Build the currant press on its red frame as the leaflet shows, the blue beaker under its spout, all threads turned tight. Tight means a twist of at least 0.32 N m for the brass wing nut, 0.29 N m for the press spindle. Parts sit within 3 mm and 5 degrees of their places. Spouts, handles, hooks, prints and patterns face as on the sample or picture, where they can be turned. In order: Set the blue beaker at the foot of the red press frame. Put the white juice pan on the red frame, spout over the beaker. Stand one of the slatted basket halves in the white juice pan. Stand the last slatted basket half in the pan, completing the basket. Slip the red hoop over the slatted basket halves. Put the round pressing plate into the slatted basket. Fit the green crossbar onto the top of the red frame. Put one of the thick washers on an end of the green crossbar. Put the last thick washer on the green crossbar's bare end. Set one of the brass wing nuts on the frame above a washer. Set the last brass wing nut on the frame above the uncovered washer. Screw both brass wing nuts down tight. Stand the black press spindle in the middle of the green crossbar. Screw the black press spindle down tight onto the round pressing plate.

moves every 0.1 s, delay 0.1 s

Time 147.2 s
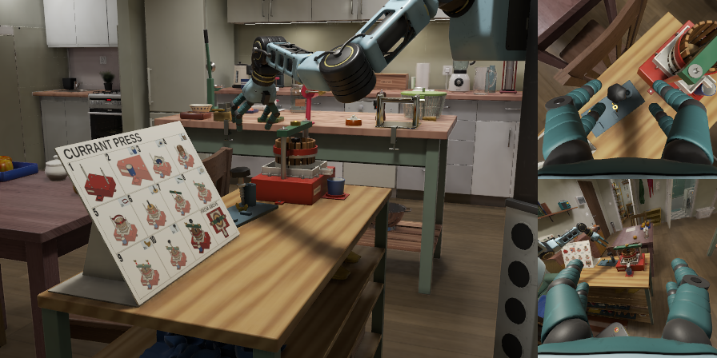C513 R675499670403520511515522596112t519434631i519566631m481566631r481434631e728528595 L485553629478585548591500541063t519539632i519460631m481461631r481538631e536519535

L460548460498493499500t500488500i500512500m500512500r500488500e499502504
L462551462498493499500t500488500i500512500m500512500r500489500e497502508
L464555464498494500500t500494500i500507500m500506500r500494500
L467558468499494500500t500495500i500506500m500505500r500495500
L471559475499495500500t500496499i500505499m500504499r500495499
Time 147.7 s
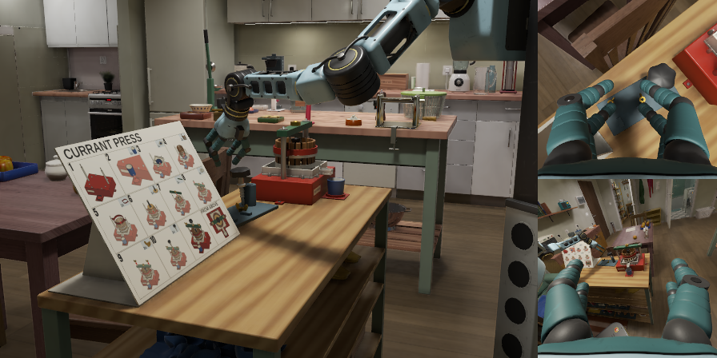C513 R675499670403520511515522596112t519434631i519566631m481566631r481434631e728528595 L468575613474586544586500550033t519524632i519475632m481476631r481524631e538520534

L476558482t500492497i500509497m500510497r500490497
L483548490499498500500t500499500i500502500m500501500r500499500
L489537495
L495522498
L497511499
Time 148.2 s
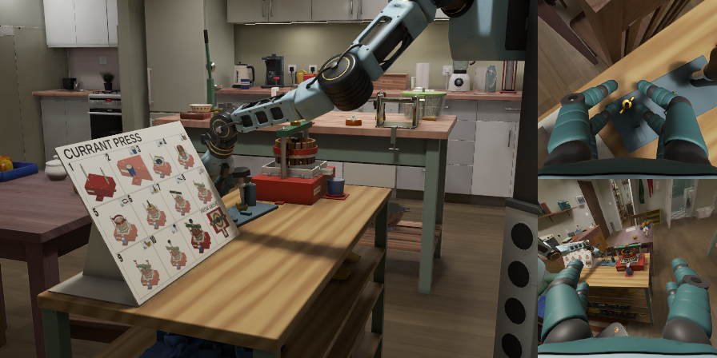C513 R675499670403520511515522596112t519434631i519566631m481566631r481434631e728528595 L459595607473586543584499554025t519520631i519479631m481480631r481520631e536523545

Lt500501500
Lr500501500
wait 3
L498502499
L498502500
hold
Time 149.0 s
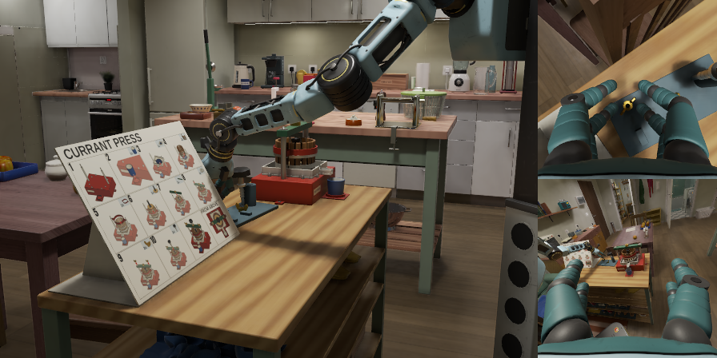C513 R675499670403520511515522596112t519434631i519566631m481566631r481434631e728528595 L459596607473586542584500554026t519521631i519479631m481479631r481521631e536524547

hold
hold
L500510499
L500518498
L500523498
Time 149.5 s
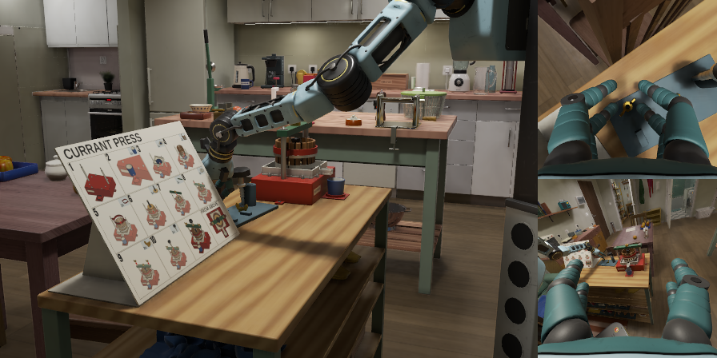C513 R675499670403520511515522596112t519434631i519566631m481566631r481434631e728528595 L459598608473586542584500554026t519521631i519479631m481479631r481521631e536524548

L499521498
L499515499499500500500
hold
hold
hold
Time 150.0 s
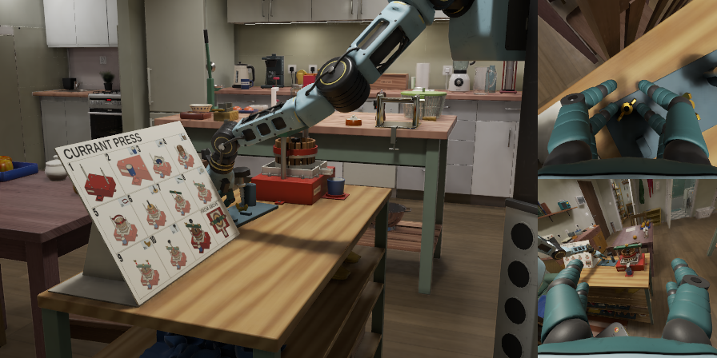C513 R675499670403520511515522596112t519434631i519566631m481566631r481434631e728528595 L459604608473587542584500554026t519521631i519479631m481479631r481521631e536525552

Lt500494500i500506500m500505500r500495500
hold
Lt500494500i500506500m500505500r500495500
Lt500494500i500506500m500505500r500495500
Lt500494500i500506500m500505500r500495500
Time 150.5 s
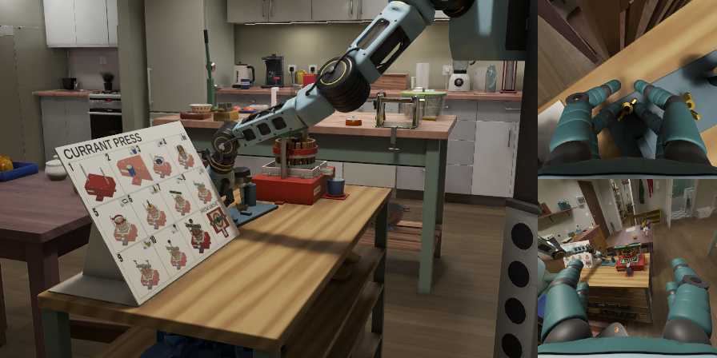C513 R675499670403520511515522596112t519434631i519566631m481566631r481434631e728528595 L460604608473587542584501554015t519515631i519484631m481484631r481517631e536525552

Lt500494500i500506500m500503500r500497500
Lt500494500i500506500m500500499r500500499
Lt500494499i500506499m500500499r500500499
Lt500497499i500504499m500502499r500498499
Lt500497498i500505497m500508497r500492497
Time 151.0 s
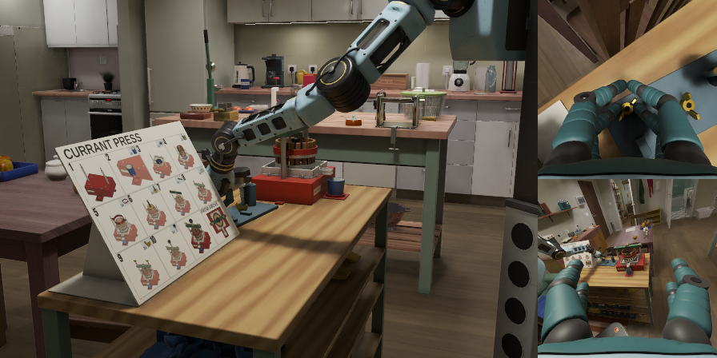C513 R675499670403520511515522596112t519434631i519566631m481566631r481434631e728528595 L460604608473587542584501554000t519506631i519492631m481484631r481516631e536525552

Lt500493496i500511494m500515495r500485495
Lt500498499i500504498m500507498r500493498
Li500503499
hold
hold
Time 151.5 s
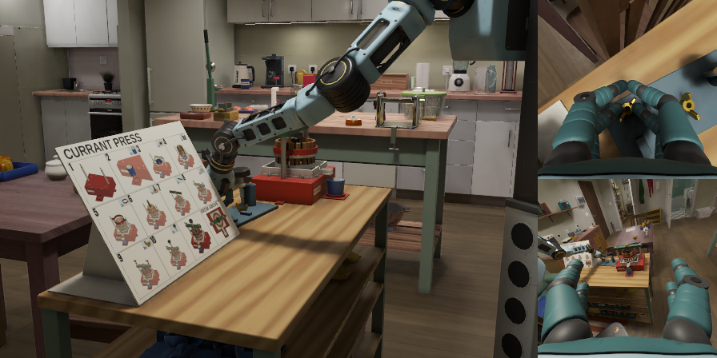C513 R675499670403520511515522596112t519434631i519566631m481566631r481434631e728528595 L460604608473587542584501554000t519506631i519493630m481486631r481515631e536525552

L498491499
L499478500
L501461503501501500500
L504449509501502500500
L510442519501503500500
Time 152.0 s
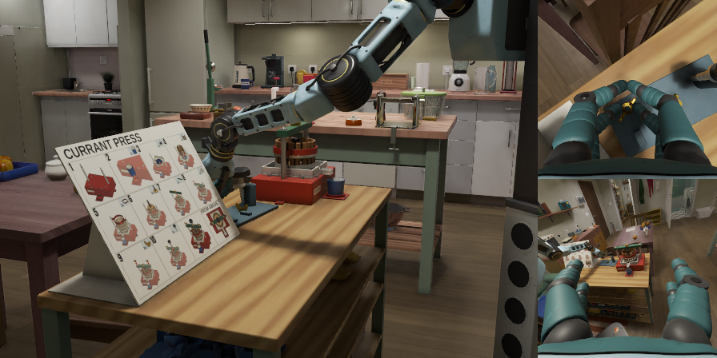C513 R675499670403520511515522596112t519434631i519566631m481566631r481434631e728528595 L460594609473587542584501554000t519506631i519493631m481486631r481515631e536524547

L515441528500504500500e492488489
L521446538501505500500e490490500
L525452544501505500500
L529459550501506500500
L531464552501507500500
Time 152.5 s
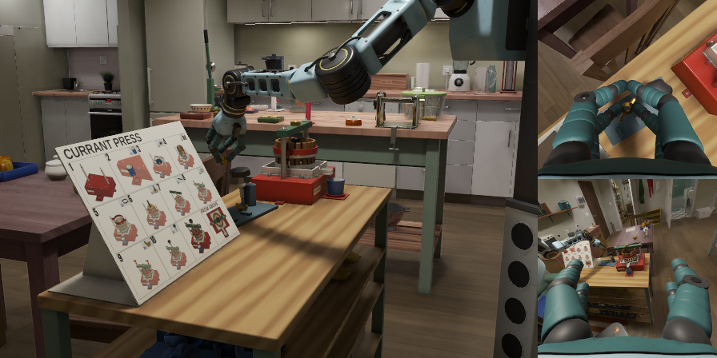C513 R675499670403520511515522596112t519434631i519566631m481566631r481434631e728528595 L468570624474586544587501548000t519506631i519493631m481486631r481515631e534520541

L534469554501508500500
L535472555502509500500
L537474556502509500500
L538476556501509500500
L539477555501509499500
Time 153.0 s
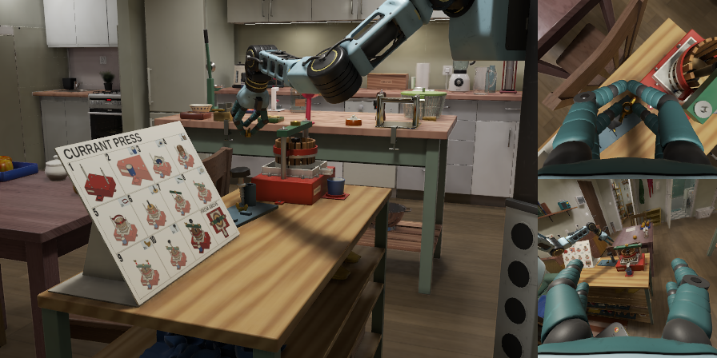C513 R675499670403520511515522596112t519434631i519566631m481566631r481434631e728528595 L484556650479586547593502537000t519506631i519493631m481486631r481515631e531520551

L540477554500509499500
L540478554500509499500
L541479554500508499500
L542482554500508499500
L543484553500507499500
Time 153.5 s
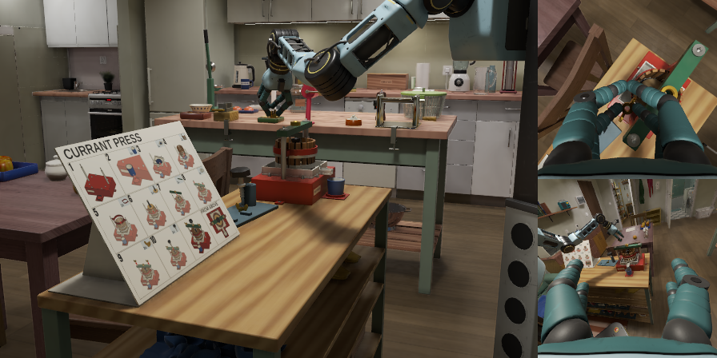C513 R675499670403520511515522596112t519434631i519566631m481566631r481434631e728528594 L503546675486586549597501525000t519506631i519493631m481486631r481515631e531520572

R500501497500500500500 L543489554500506499500
L543495553500505499500
L540506550501504499500
L535517544501503499500
L525523532
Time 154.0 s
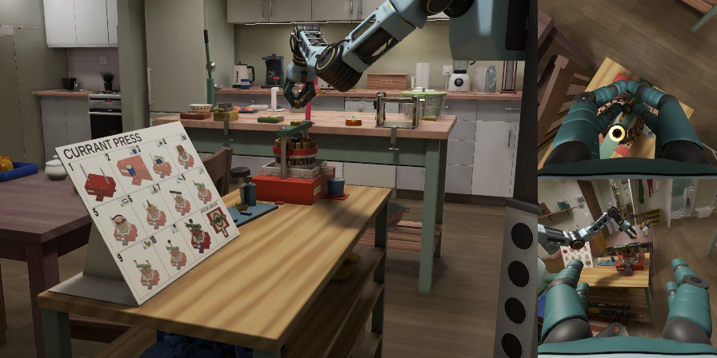C513 R675499670403520511516523596112t519434631i519566631m481566631r481434631e728528594 L522543700491587549599500517000t519506631i519493631m481486631r481515631e539517594

R499500496 L515523519501502500500
L506517507501501500500
hold
hold
hold
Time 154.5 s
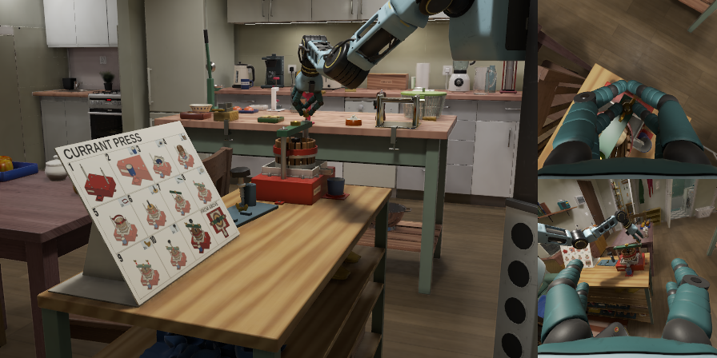C513 R675499670403520511516523596112t519434631i519566631m481566631r481434631e728528594 L527550708492587549599500515000t519506631i519493631m481486631r481515631e544515602

hold
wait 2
L501500496
L501499496
hold
hold
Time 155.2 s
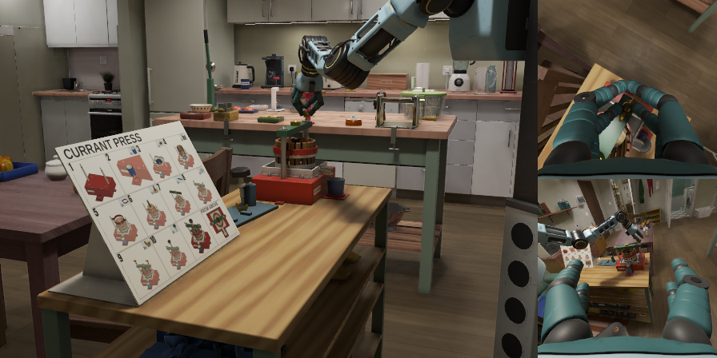C513 R675499670403520511515523596112t519434631i519566631m481566631r481434631e728528594 L527550708492587549599500515000t519506631i519493631m481486631r481515631e544516602

hold
L500501497
L499502497499500499500
L499503497498500499500
L499504498
L500505497
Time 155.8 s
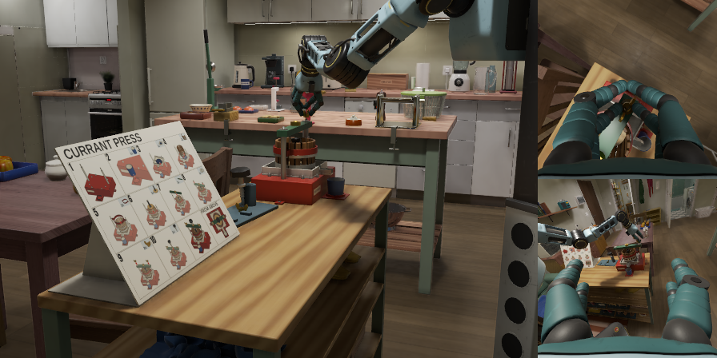C513 R675499670403520511515523596112t519434631i519566631m481566631r481434631e728528594 L527551708493587548599500515000t519506631i519493631m481486631r481515631e545515603

L500505497
L500505496
L500505497
L500504497
hold
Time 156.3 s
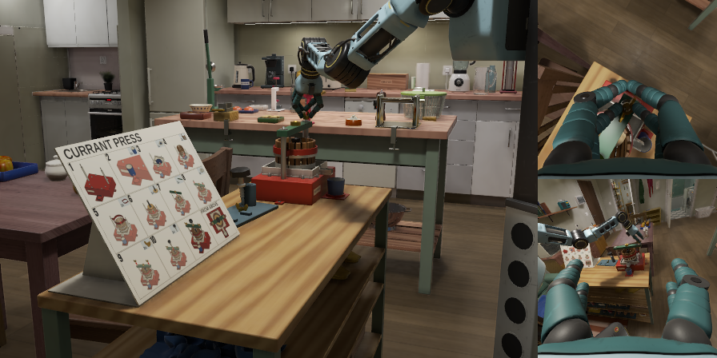C513 R675499670403520511515522596112t519434631i519566631m481566631r481434631e728528594 L527552708493588548599500515000t519506631i519493631m481486631r481515631e545515603

L500500496
hold
hold
R499500497
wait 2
L500500497t500500499i500502498m500505498r500495498
